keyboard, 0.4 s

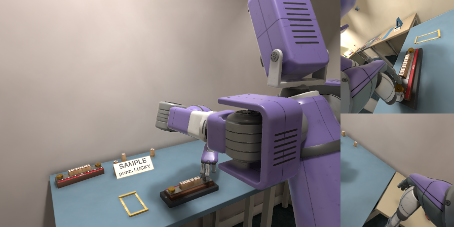R 457 376 1091, 0 100 0, -49 0 87, 96, tips 15 -12 123, 21 106 124, 4 106 125, -13 107 122. L 143 508 863, 1 100 0, 31 0 95, 19, tips 16 -28 124, 24 -62 125, 6 -62 126, -10 -44 55. Base. Camera 561, 0 27 96, 100 1 0

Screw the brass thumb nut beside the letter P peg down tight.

L> e4 z7 thumb 1 6 1 index 0 -5 1 middle 0 -6 1
